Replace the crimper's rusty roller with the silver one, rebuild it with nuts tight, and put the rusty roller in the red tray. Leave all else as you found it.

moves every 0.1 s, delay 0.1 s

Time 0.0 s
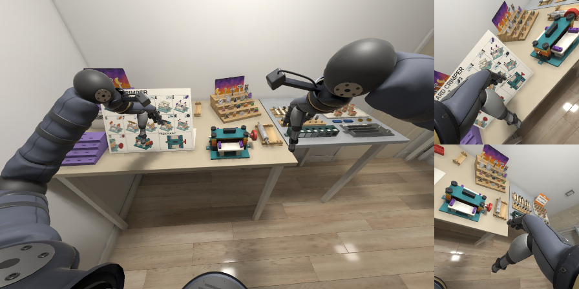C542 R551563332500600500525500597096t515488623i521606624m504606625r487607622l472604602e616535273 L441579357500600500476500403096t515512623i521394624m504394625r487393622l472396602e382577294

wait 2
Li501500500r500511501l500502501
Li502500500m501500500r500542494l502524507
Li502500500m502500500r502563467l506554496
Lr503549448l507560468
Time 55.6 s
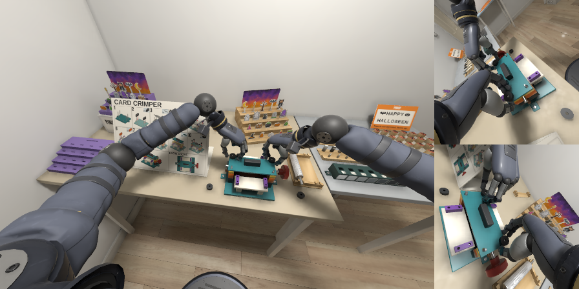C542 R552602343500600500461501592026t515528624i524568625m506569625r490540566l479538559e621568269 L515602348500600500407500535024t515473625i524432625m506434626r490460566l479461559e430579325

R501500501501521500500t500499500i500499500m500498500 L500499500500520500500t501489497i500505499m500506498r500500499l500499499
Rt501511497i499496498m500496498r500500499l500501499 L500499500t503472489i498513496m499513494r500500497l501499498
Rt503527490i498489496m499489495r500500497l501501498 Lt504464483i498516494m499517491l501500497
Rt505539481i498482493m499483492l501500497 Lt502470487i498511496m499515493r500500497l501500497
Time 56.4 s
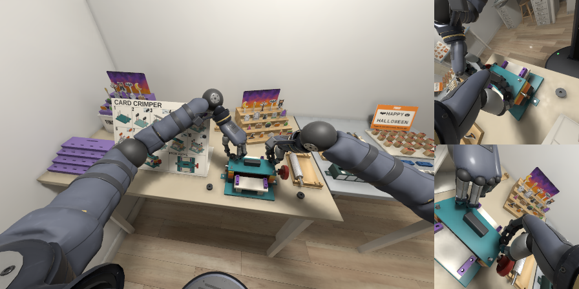C542 R553603343500600501487499599017t514531624i523563625m506561623r490540564l479539558e619571270 L515603348500600499419500559016t516469624i523438625m506436625r491460560l479461555e435578326

Rt501493501i500507501m501509503r500500502l500500502 Lt499491497i500501499m500505498r500499497l500499498
Rt501494501m500505502l500500501 Lt499493498i500499500m500504499l500499498
Rt500497500i500501500m500501500 Lt499495499m500503499r499499499
Rt500499500 Lt499494498m500504498r499498500
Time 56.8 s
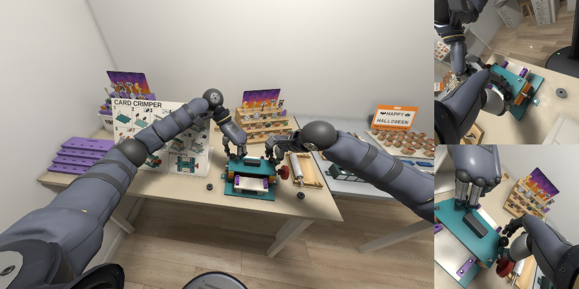C542 R552602343500600501487499599032t515523625i523570626m506570626r490540566l479539559e619571270 L515602348500600500419500559018t516470624i524437625m506436626r491459557l479459552e435578326

R501500499499496500500t500501500 Lt499493498i499501500m500505498l500499500
R501500499499486500500 L500500500
R502500499500484500500t500506500i500495500m500495500 Lt499490497i499503499m500506498r500500499
R502500500501491500500 Lt500488497i500504499m500507498r500500499l500500499
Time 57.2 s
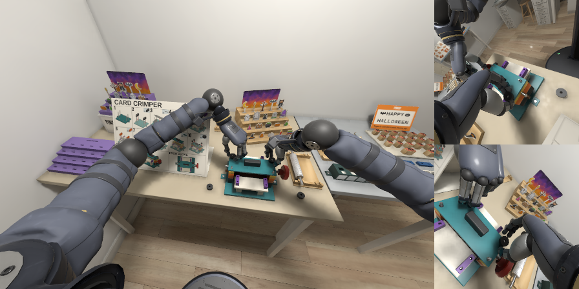C542 R553602343500600500474500597031t515524624i523570625m506569625r490540566l479539559e620571269 L515602348500600500419500559018t516470624i523437625m506436625r490457558l478458552e435578326

Rt500505500i500495500m500495500 Lt500487497
Rt500505500i500495500m500495500 Lt499489497i500503499r500499499
Rt500508498i500496499m500497499 Lt499491498i500502500m499505498
Rt503529488i498487495m499489494r500500498l500500498 Lt499494498i500501500m499504498
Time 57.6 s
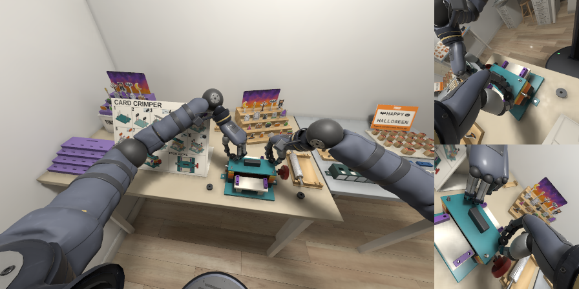C542 R553602343500600501470500595020t515528625i524564626m506562625r490540566l479539559e621571268 L515602348500600500419500559018t516470624i524438625m507436626r490457556l478459551e434578326

Rt506544476i497478491m499482490r500500497 Lt499495499i499500500
R500500500t506543476i497477490m499483491l501500497 Lt499496499i500499500m500503499r500501502l501500502
R499500500500492500500t506544474i496474489m499483491r500500497 Ll501501502
R497500500499475500500t505541477i495476490m499484492r500500497l501501497 Lr500501503l501501502
